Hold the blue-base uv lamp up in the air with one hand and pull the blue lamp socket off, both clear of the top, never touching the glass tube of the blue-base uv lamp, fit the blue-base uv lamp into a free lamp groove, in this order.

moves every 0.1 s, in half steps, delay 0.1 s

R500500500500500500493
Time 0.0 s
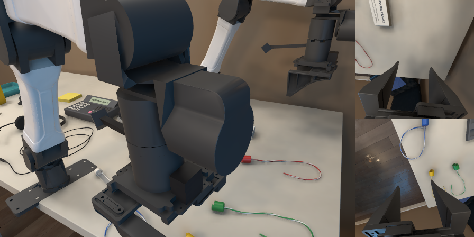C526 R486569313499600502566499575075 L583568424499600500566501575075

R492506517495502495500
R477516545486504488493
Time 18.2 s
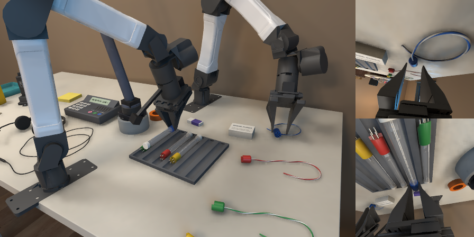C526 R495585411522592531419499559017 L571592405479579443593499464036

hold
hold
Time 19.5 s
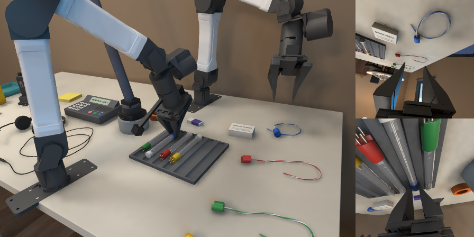C526 R496592412525590535419499559017 L572570411479579443593499464045

R498508498500500502503
R498508498500500502503
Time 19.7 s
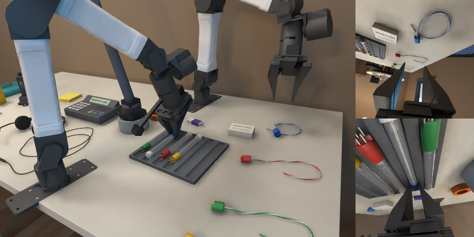C526 R496592412525590535419499559027 L572570411479579443593499464045

R498506498
R500500498500500502508
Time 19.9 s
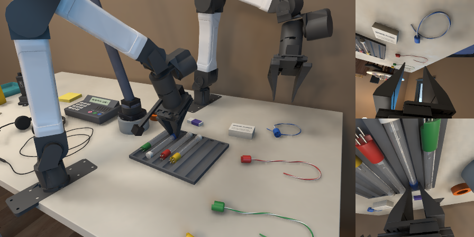C526 R496592412525590535419499559030 L572570411479579443593499464045

R502480500502500500500
R504458501504500498500
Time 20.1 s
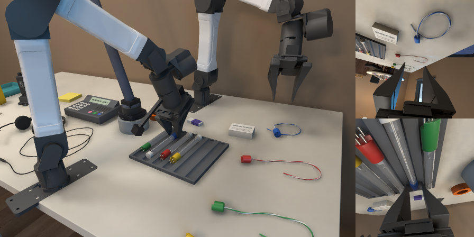C526 R496592412525590535420499559030 L572570411479579443593499464045

R506432503
R504412498503498494511
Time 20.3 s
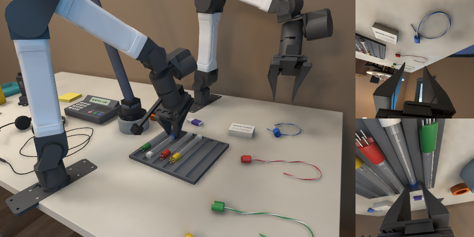C526 R495590411524591535420498559030 L572570411479579443593499464045

R491402475
R473402449503500496509
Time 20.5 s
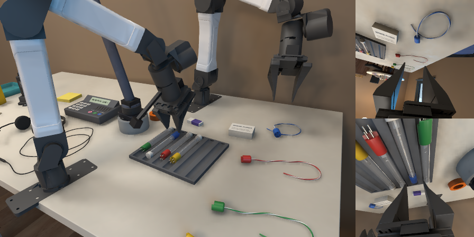C526 R495583411525590535419499559041 L572570411479579443593499464045

R457406427
R450412424502500498500
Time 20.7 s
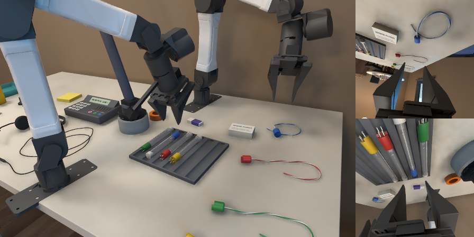C526 R493575406526590536419500559050 L572570411479579443593499464045

R463436446
R481462474
